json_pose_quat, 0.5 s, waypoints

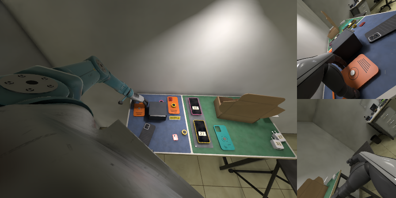R 202 -508 103, 81 57 11, 58 -81 -11, 96, tips 15 -12 123, 21 106 124, 4 106 125. L 398 426 14, 1 -1 -100, -69 73 -1, 76, tips 15 0 124, 21 -90 125, 4 -92 125. Base. Head 42 52. Camera 79 49 729, 46 41 -79, 67 -74 0
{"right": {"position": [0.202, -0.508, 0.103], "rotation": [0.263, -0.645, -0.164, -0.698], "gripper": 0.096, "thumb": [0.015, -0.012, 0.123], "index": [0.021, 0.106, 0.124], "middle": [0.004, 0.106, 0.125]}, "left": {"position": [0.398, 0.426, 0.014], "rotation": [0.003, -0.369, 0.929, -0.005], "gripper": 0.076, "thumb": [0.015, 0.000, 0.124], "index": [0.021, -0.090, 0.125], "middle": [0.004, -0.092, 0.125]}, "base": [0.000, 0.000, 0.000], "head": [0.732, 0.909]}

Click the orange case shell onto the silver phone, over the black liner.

{"left": {"position": [0.384, 0.420, 0.040], "rotation": [0.008, -0.363, 0.932, -0.006], "gripper": 0.061, "thumb": [0.015, -0.016, 0.124], "index": [0.020, -0.081, 0.125], "middle": [0.004, -0.087, 0.125]}}
